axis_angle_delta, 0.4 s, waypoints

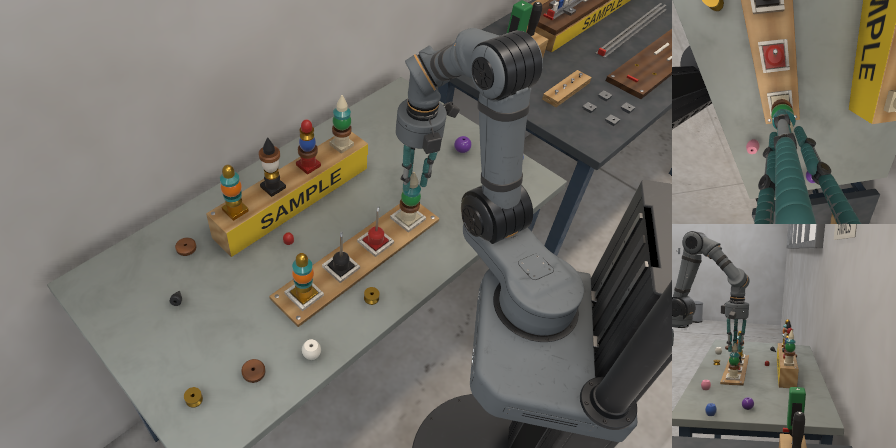R 329 -315 999, 0 0 -100, 100 1 0, 33. Base. Camera 276 707 2027, 14 -63 -76, -98 -22 0

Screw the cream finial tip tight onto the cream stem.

position: 0.0 0.0 0.0; rotation: 0.00 0.00 -1.00 13.0; gripper: 2.1
base: 0.0 0.0 0.0
